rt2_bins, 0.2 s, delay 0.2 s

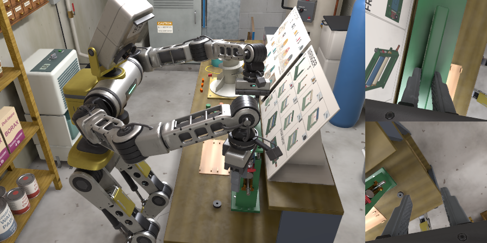R 536 -384 312, 0 -1 -100, -27 -96 1, 46. L 547 -31 286, 2 -25 -97, -100 -8 0, 18. Base. Camera 551 -1046 949, -19 80 -57, 98 21 -3

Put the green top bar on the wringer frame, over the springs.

0 128 128 128 128 128 128 149 128 128 124 128 128 128 255 128 128 128
